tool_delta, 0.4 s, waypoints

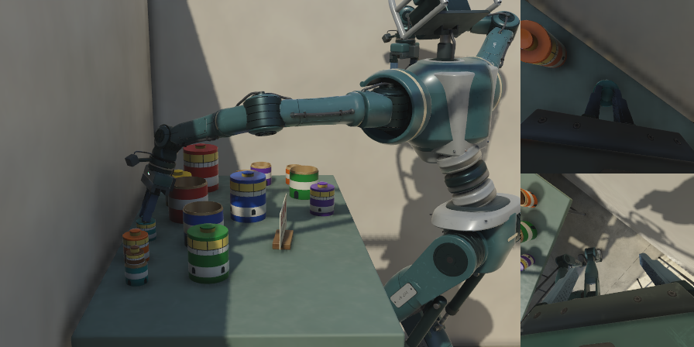R 473 267 2122, 0 100 0, 67 0 74, 110. L -296 538 1548, -32 94 -13, -39 0 92, 20. Base. Camera 602, 0 27 96, 100 0 0

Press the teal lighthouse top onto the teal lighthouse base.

L540459434500500500480 B500500500
